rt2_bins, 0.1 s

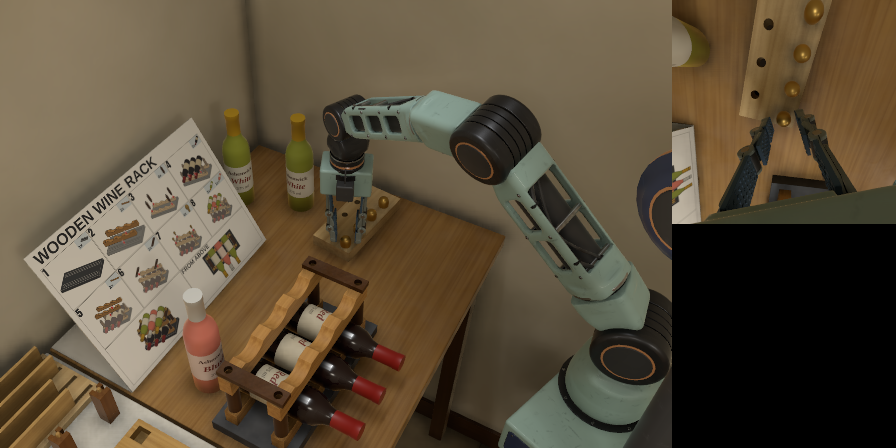R 587 60 65, 0 -1 -100, -72 -69 0, 36. Base. Camera -145 724 1070, 53 -47 -71, -65 -76 0

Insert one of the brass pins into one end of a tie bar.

0 128 128 125 128 128 128 188 128 128 128
